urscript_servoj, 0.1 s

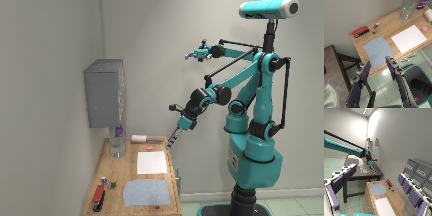R joints 38 -26 84 86 105 90, 343 -107 1401, 38 92 -7, 92 -39 -1, 116. L joints 31 8 108 25 73 128, 543 363 1095, 46 -19 -87, -31 -95 5, 48. Torso joints 123. Camera 652 1391 1620, -7 -94 -33, -100 7 0
servoj([0.6575, -0.4545, 1.4689, 1.4973, 1.8323, 1.5653]) # right
rq_move(0) # right
servoj([0.5340, 0.1368, 1.8897, 0.4307, 1.2705, 2.2360]) # left
rq_move(150) # left
set_torso([0.123])

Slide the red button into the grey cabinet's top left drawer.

servoj([0.6568, -0.4538, 1.4701, 1.4983, 1.8334, 1.5655]) # right
servoj([0.4942, 0.2805, 2.0402, 0.3494, 1.2210, 2.3994]) # left
rq_move(161) # left
